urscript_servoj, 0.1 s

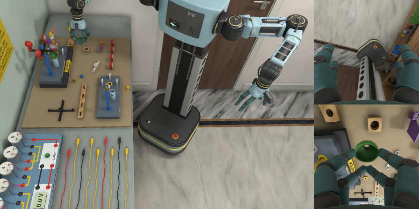R joints 88 114 -102 108 -87 67 52, 317 -533 122, 18 9 -98, -51 86 -2, 36, tips 19 -26 131, 19 27 131, -19 6 130, -19 -6 130. L joints 74 124 -79 130 -85 83 -33, 251 469 195, 0 0 -100, 77 -64 0, 112, tips 19 66 131, 19 -66 131, -19 -66 131, -19 66 131. Torso joints 774. Base. Camera 1180 408 1139, -56 -26 -79, -51 85 8
servoj([1.5315, 1.9859, -1.7744, 1.8916, -1.5194, 1.1636, 0.9050]) # right
rq_move(172) # right
set_thumb([0.019, -0.026, 0.131]) # right
set_index([0.019, 0.027, 0.131]) # right
set_middle([-0.019, 0.006, 0.130]) # right
set_ring([-0.019, -0.006, 0.130]) # right
servoj([1.2971, 2.1598, -1.3846, 2.2771, -1.4801, 1.4400, -0.5743]) # left
rq_move(0) # left
set_thumb([0.019, 0.066, 0.131]) # left
set_index([0.019, -0.066, 0.131]) # left
set_middle([-0.019, -0.066, 0.131]) # left
set_ring([-0.019, 0.066, 0.131]) # left
set_torso([0.774])
set_base([0.000, 0.000, 0.0000])

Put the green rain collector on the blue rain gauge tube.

servoj([1.5345, 2.0280, -1.7686, 2.0904, -1.5339, 1.2029, 0.8449]) # right
rq_move(206) # right
set_thumb([0.019, -0.017, 0.129]) # right
set_index([0.019, 0.013, 0.128]) # right
set_middle([-0.019, -0.005, 0.125]) # right
set_ring([-0.019, 0.004, 0.125]) # right
servoj([1.2974, 2.1604, -1.3852, 2.2768, -1.4796, 1.4393, -0.5752]) # left
set_base([0.000, 0.000, -0.0001])
